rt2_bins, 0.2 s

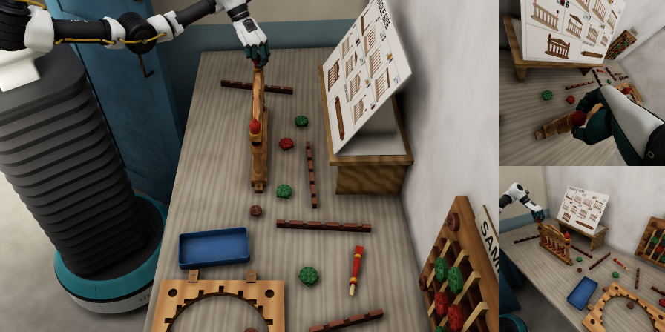R 636 -286 242, 0 0 -100, 6 -100 0, 27, tips 15 23 125, 24 66 126, 6 64 126, -10 41 66, -21 39 59. Base. Camera 13 -1303 1024, 33 60 -73, 84 -54 -6

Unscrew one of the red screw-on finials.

0 128 128 128 128 128 128 232 130 157 118 127 115 124 127 121 123 128 128 126 128 128 126 128 128 128
